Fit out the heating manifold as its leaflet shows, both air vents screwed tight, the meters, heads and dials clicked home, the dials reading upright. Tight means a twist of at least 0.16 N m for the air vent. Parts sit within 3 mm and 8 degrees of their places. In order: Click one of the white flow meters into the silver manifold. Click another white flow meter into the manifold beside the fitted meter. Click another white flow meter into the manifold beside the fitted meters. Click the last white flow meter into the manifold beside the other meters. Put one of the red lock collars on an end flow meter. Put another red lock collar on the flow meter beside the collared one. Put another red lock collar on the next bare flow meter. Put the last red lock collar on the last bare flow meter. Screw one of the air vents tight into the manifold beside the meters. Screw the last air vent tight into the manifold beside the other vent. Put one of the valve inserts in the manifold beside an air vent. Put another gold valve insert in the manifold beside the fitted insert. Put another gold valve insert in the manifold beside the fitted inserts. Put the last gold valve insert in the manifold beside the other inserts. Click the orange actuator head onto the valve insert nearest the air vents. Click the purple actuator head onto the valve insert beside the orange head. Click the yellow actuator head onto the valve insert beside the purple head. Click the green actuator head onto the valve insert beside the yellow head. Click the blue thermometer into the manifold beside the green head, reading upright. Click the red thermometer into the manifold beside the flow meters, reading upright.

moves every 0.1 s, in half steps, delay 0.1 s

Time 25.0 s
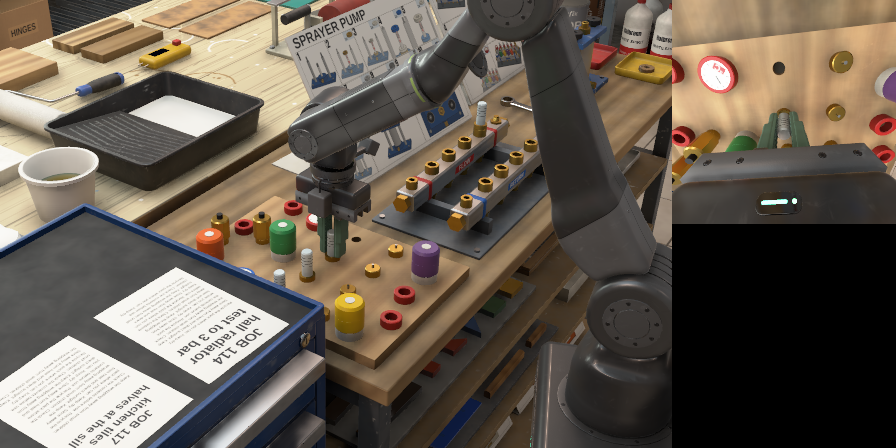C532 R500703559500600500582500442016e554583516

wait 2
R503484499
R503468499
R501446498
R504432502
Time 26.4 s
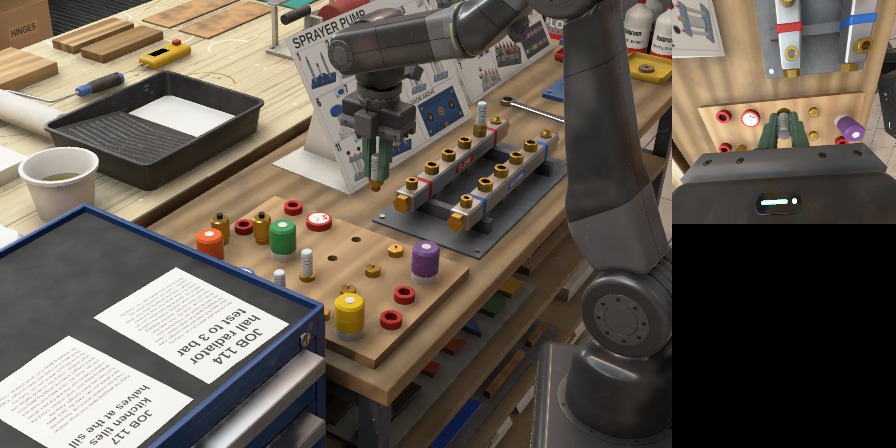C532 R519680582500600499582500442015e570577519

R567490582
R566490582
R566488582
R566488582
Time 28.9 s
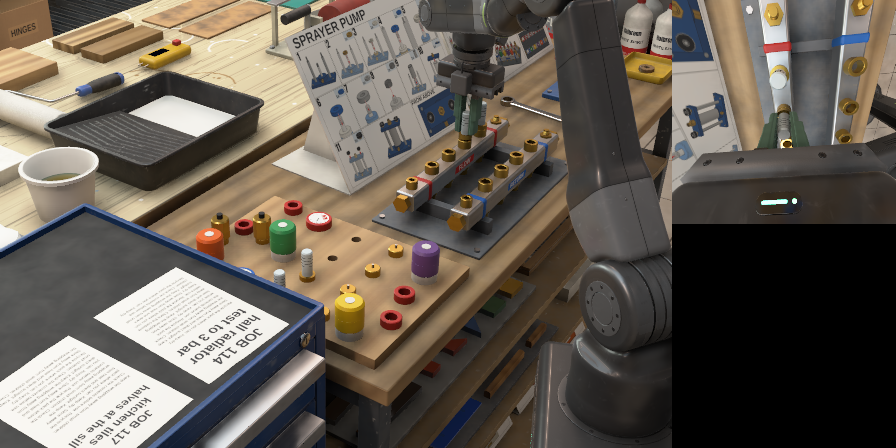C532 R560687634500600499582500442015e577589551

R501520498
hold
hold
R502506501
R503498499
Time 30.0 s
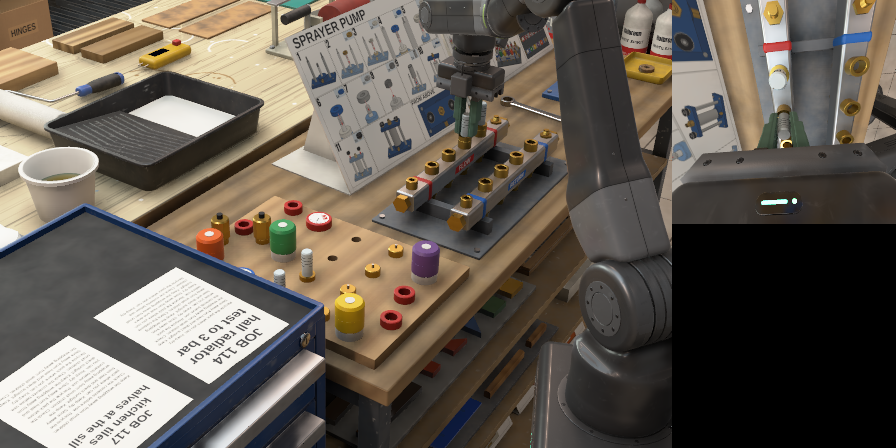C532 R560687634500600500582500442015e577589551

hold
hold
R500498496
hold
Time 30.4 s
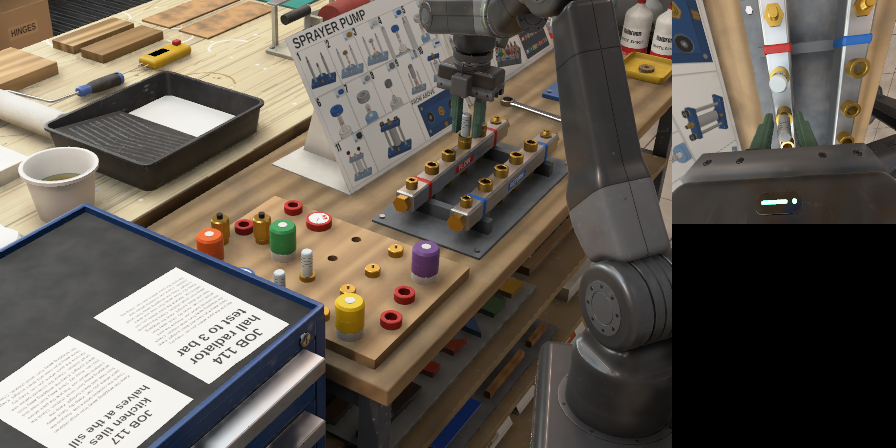C532 R561688634500600500582500442029e577590552

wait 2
R501498498
R501496498
R501482498
R501462498
R499434497
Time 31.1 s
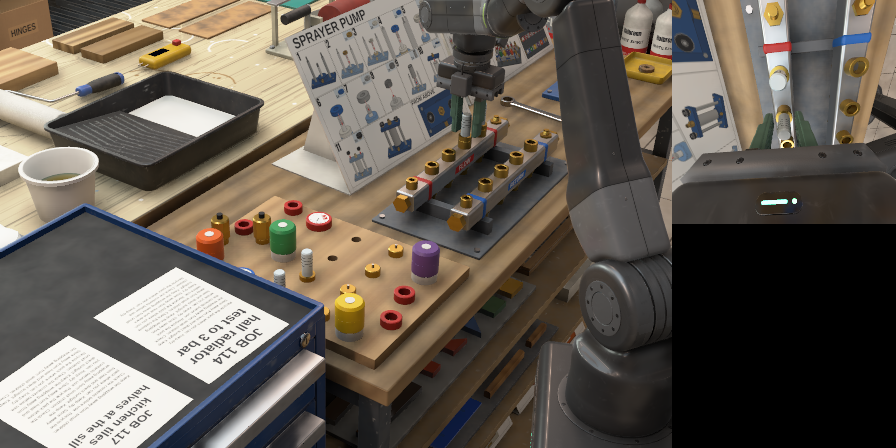C532 R560686634500600500582500442029e577589551

R495418491500500500503
R475426466
R455448436
R441476419
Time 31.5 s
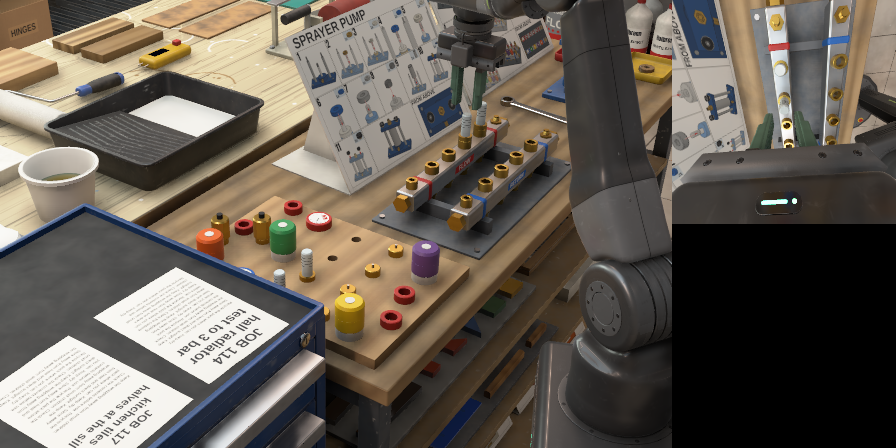C532 R558672631500600500582500442032e578585545

R437498413
R435510412500500500500
R435512412
R435512412
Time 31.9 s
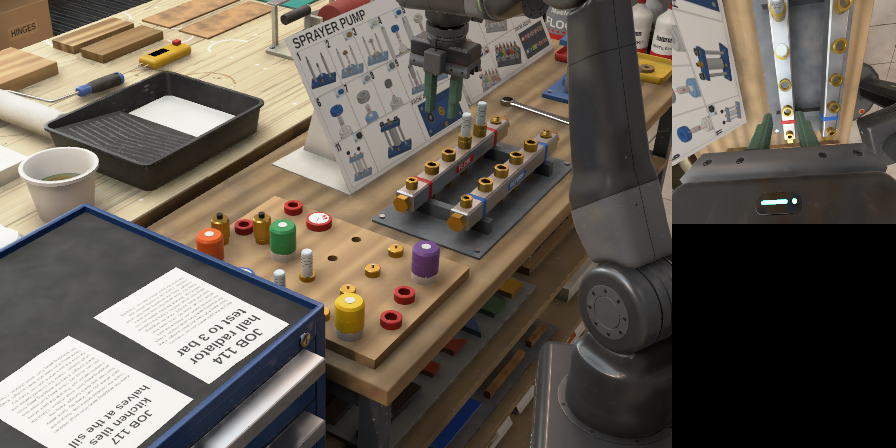C532 R544670613500600500582500442032e577580532

R435512412
R435512412
R435514412
R435512412
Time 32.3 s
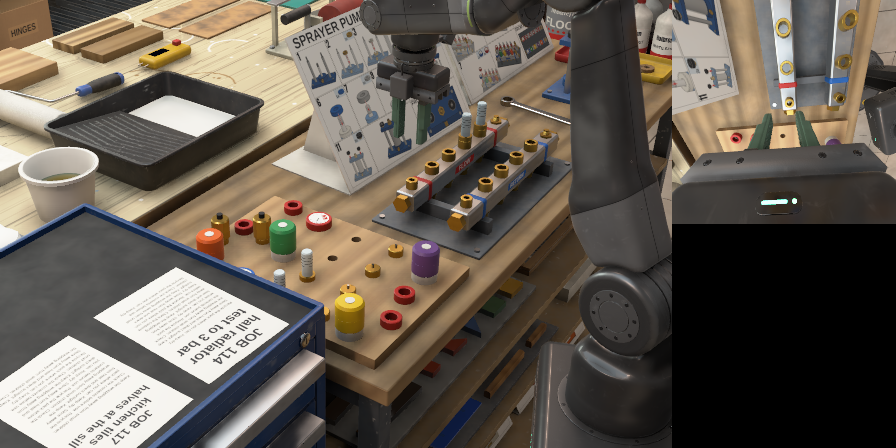C532 R530673595500600500582500442032e575577522

R435512412
R435512412
R435512412
R435512412
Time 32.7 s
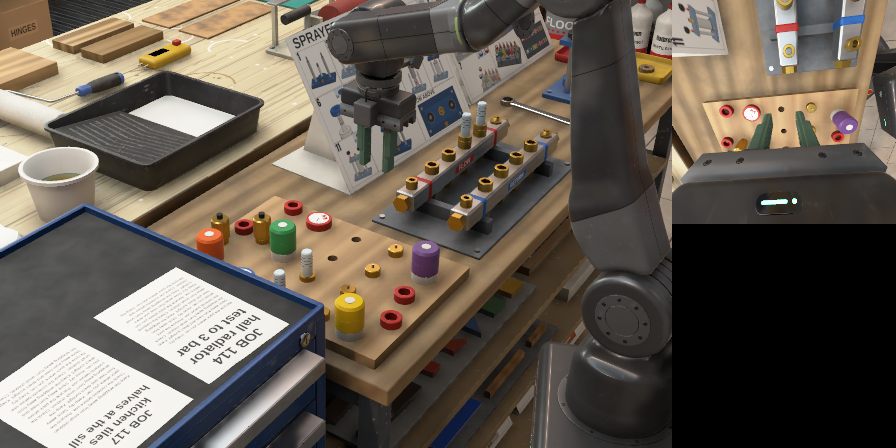C532 R517675579500600500582500442032e572576515

R435514412
R435514412
R436516415
R443524424
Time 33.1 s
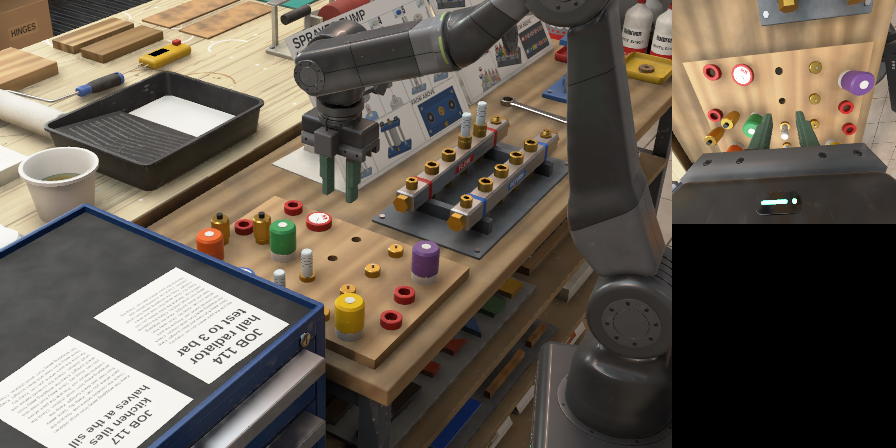C532 R501679558500600500582500442032e567577510

R455532438
R472534462
R489532485
R500524496
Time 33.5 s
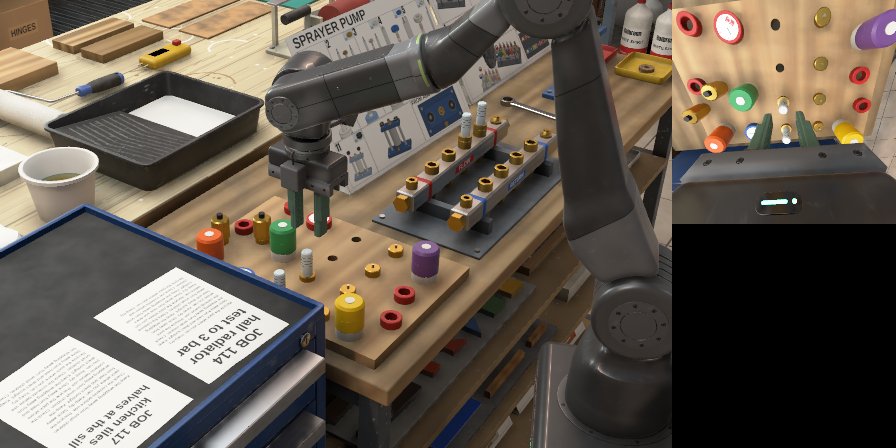C532 R491684545501600500582500442032e560579507

R503514499
hold
hold
hold
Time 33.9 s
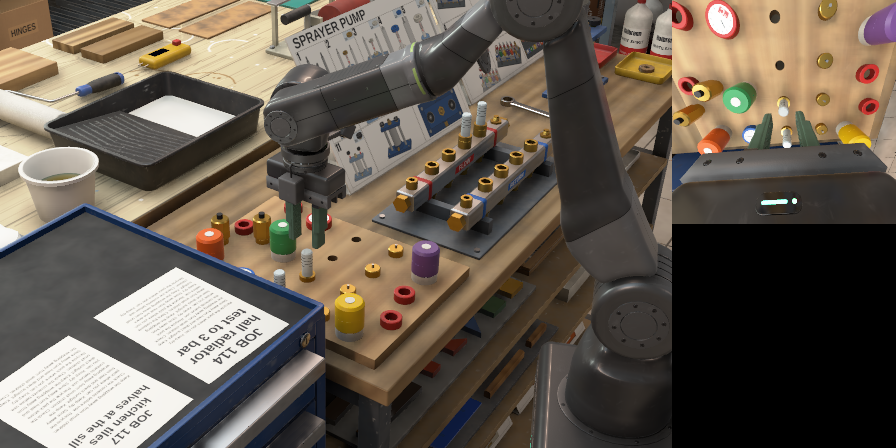C532 R490689544500600500582500442032e559580507

R503508499
R503526499
R502544501
R502560501
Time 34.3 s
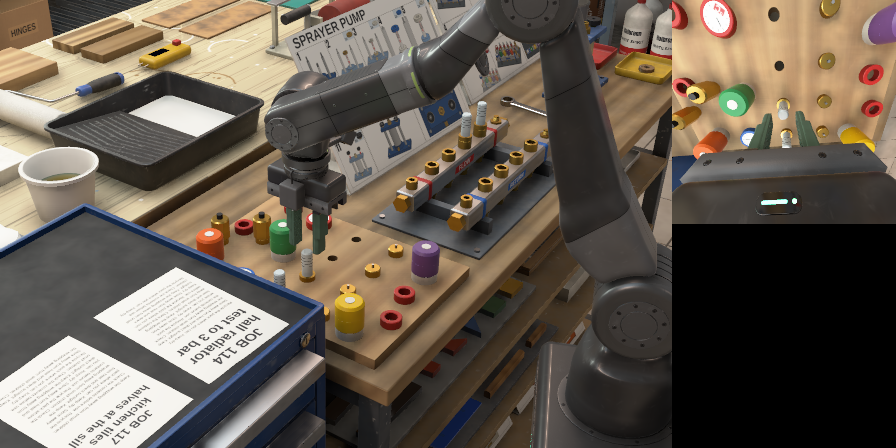C532 R491691544500600500582500442032e557580508

R502556501
R502536501
R503516499500500500476
hold
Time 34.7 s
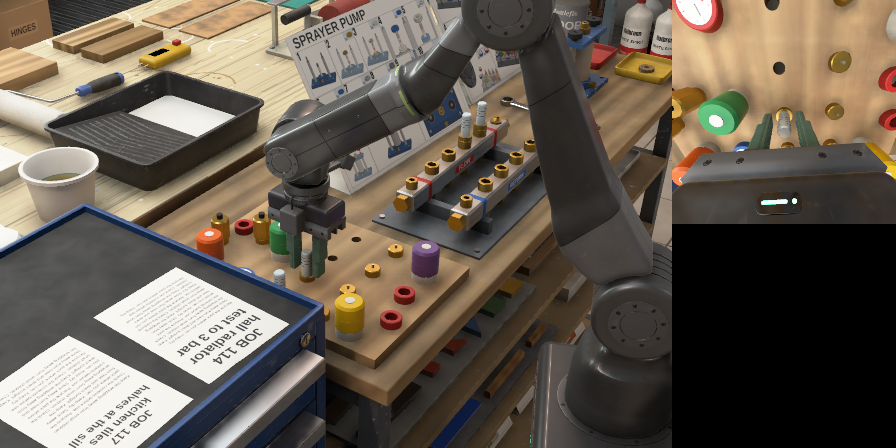C532 R491703545500600500582500442032e551583509

hold
hold
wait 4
R503486499
R503468499
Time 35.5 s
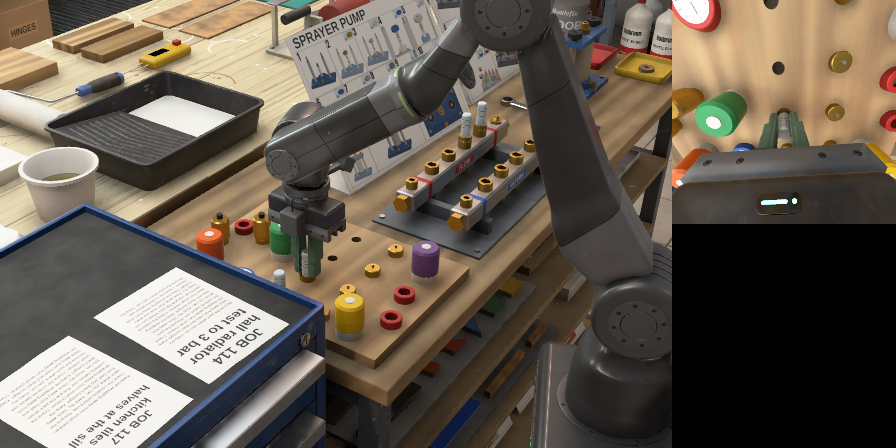C532 R491703545500600500582500442015e551584510

R503446499
R505430504
R517422520
R536428543
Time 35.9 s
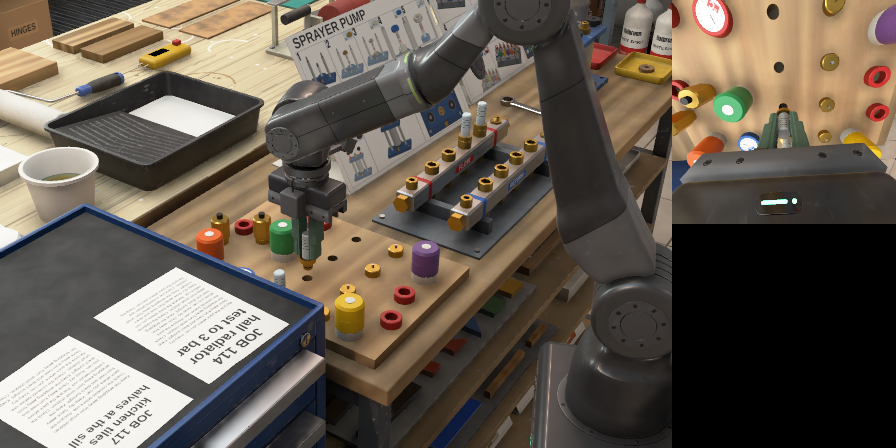C532 R491693545500600500582500442015e557580508

R553448565
R563470578
R567484584
R567488584
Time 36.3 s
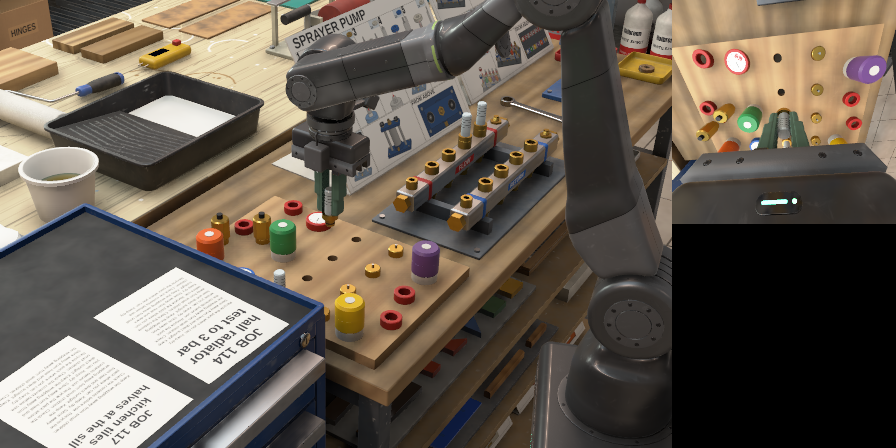C532 R501682557500600499582500442015e566577510

R567488582502500501500
R567488582
R569490583
R568490585
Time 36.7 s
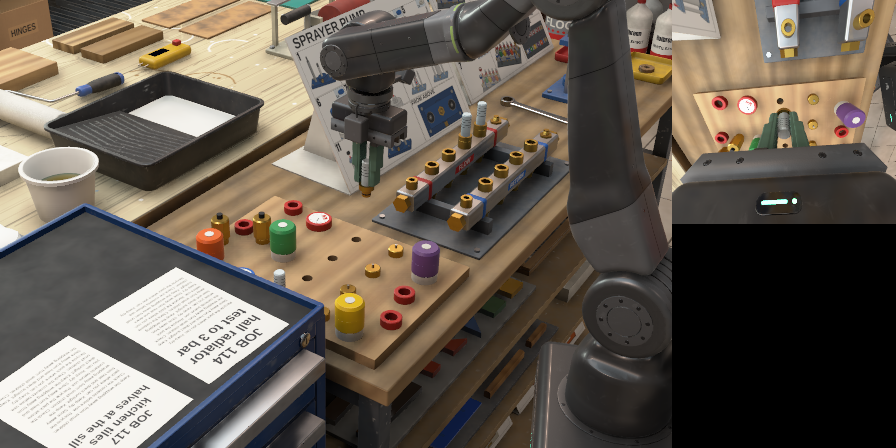C532 R515679576499600500582500442015e571577516

R567488584
R567488582
R567488582
R567490584
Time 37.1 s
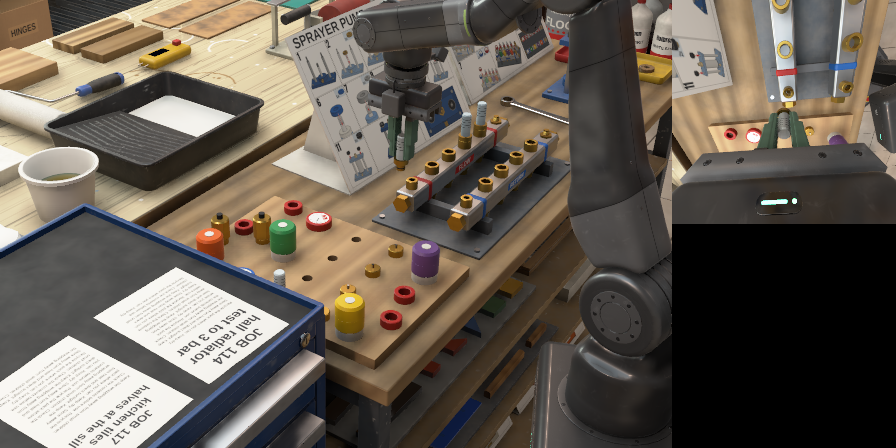C532 R530677594499600500582500442015e574578523

R565490584
R566492582
R560502573
R549514559
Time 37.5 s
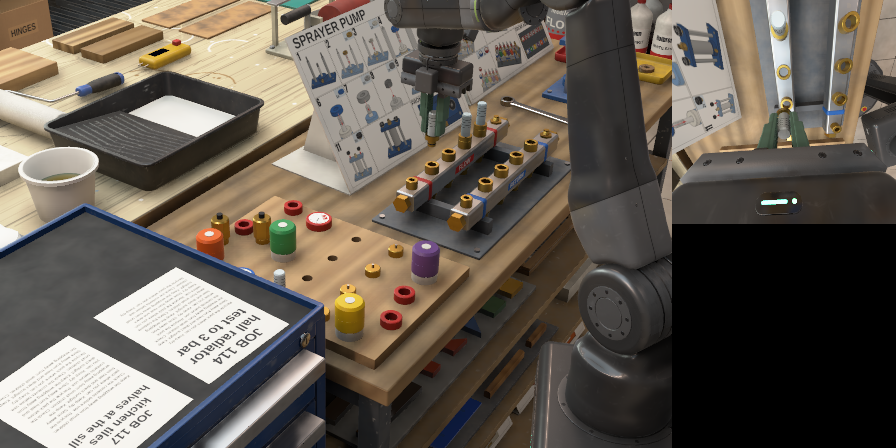C532 R544675612499600500582500442015e576580533

R529524534
R512528514
R504522502
R501512498
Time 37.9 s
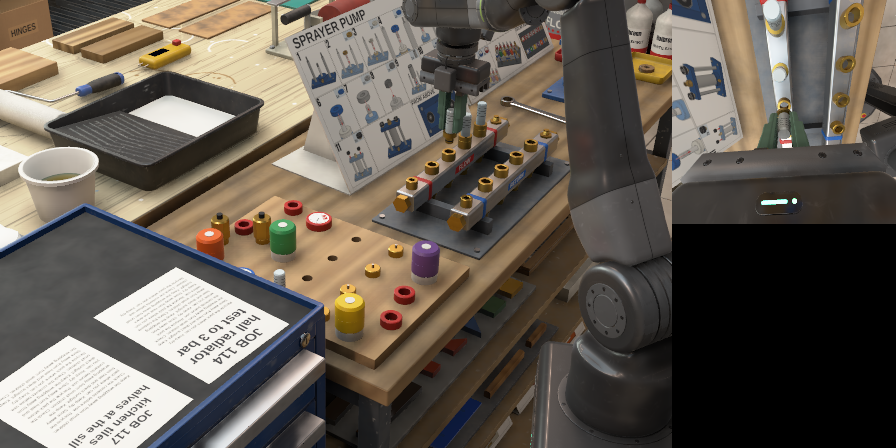C532 R551680621499600500582500442015e576583540

R501504498
hold
hold
hold
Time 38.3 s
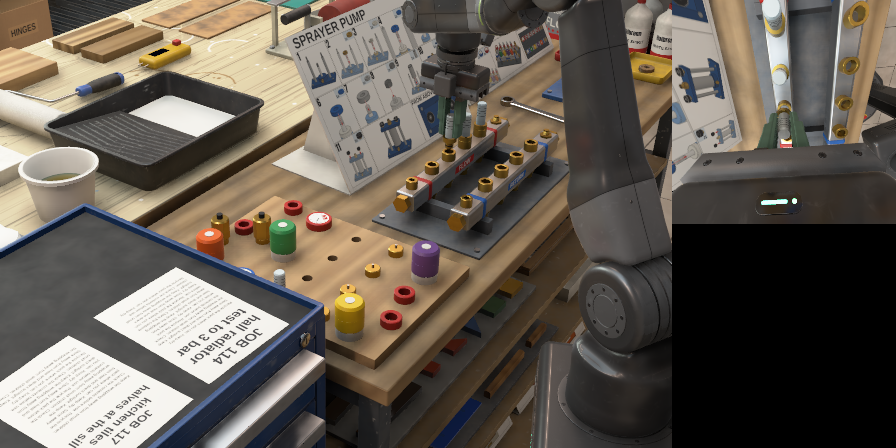C532 R552682621500600500582500442015e576584541

R501504498
R501510498
R501514498
R501516498
R501516498
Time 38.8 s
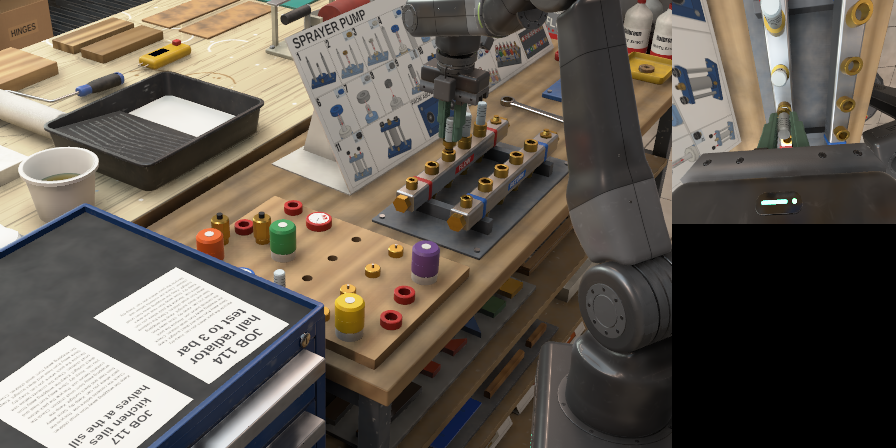C532 R552684621500600500582500442015e576584542

R501518498
R501518498
R501518498
hold
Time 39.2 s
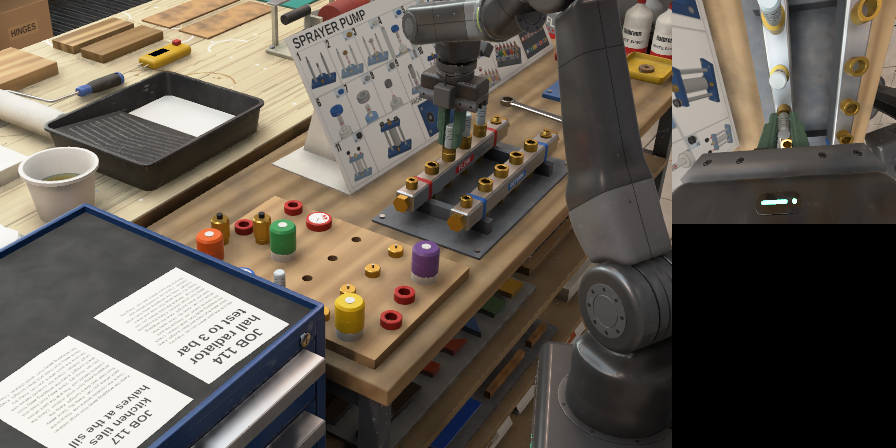C532 R552687621500600500582501442015e575585543

R501518498
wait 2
R501506498
R501496498
R501494498
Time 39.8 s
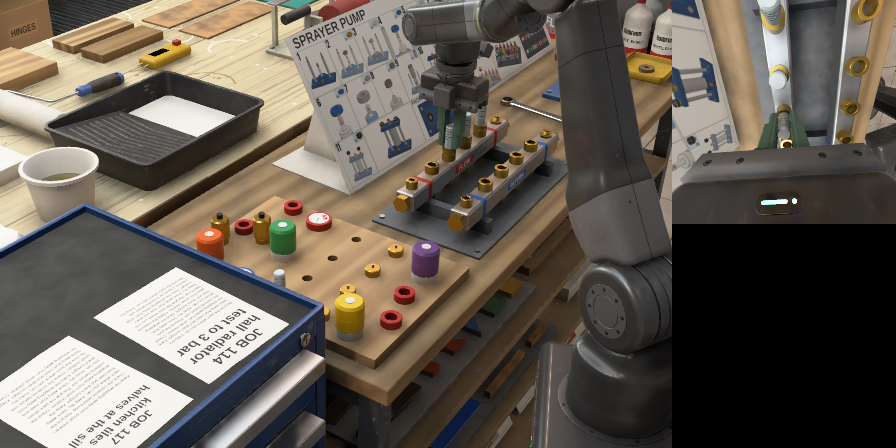C532 R552687621500600500582500442015e575585543

hold
hold
R501498498500500500514
R501500498
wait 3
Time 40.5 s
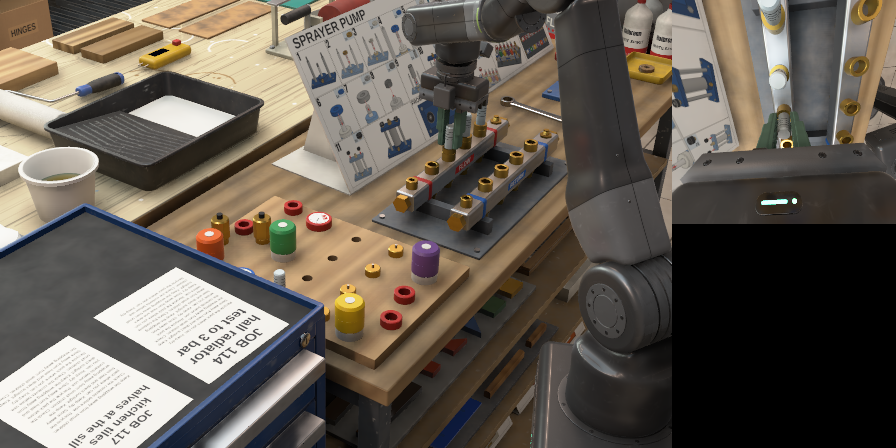C532 R552687621500600500582500442028e575585543

hold
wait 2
R501490498
R501474498
R501448498
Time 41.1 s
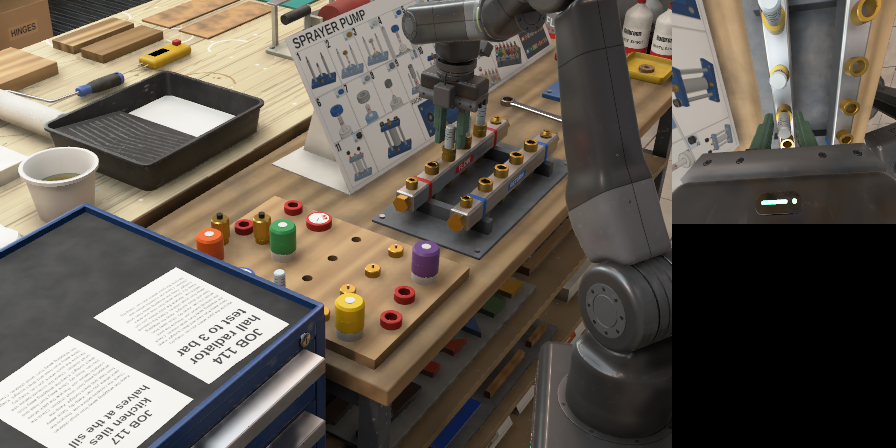C532 R552686621500600500582500442029e575585542

R499420497
R488412482500500500503
R469426455
R450454429
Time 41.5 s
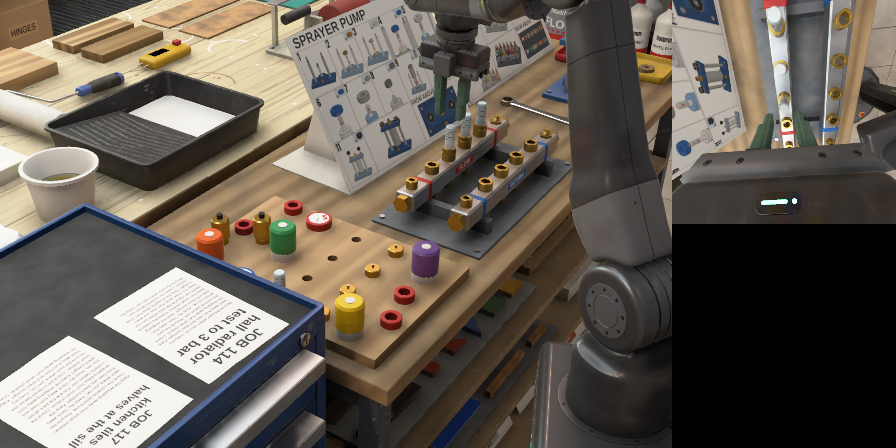C532 R550670619500600500582500443029e578582537

R438484415
R433506411
R433514411
R434514409
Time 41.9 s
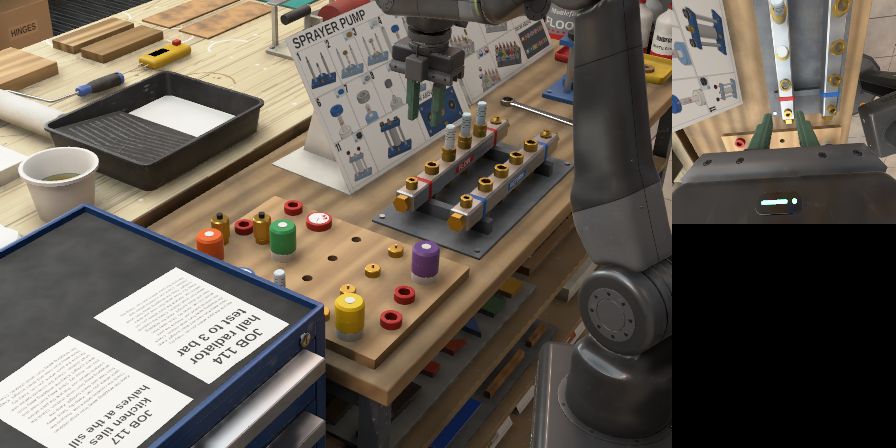C532 R536668601500600500582500443032e577577525

R434514409
R434514409
R434516409
R434514409
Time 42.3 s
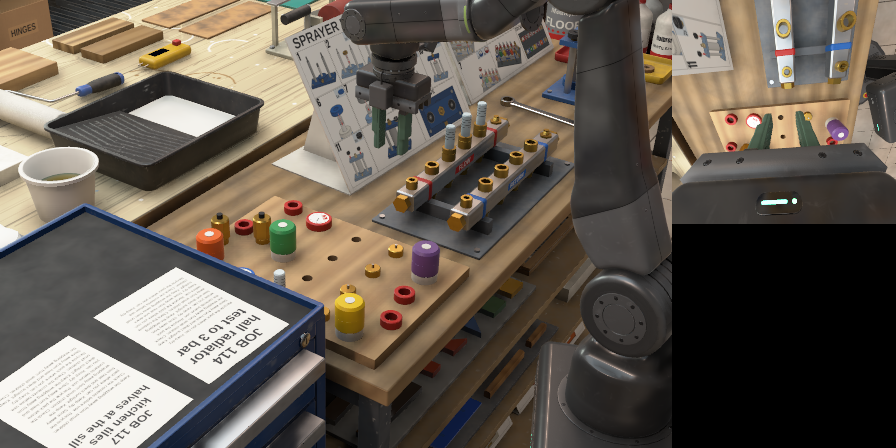C532 R521671582500600500582500442032e575576517

R434516409
R433516411
R433516411
R434514409
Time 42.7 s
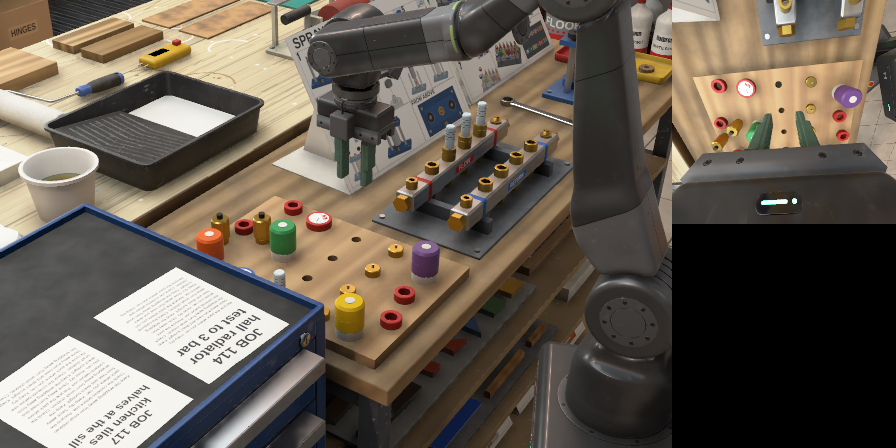C532 R507675563500600500582500442032e572576511

R434514409
R433516411
R433518411
R437522417
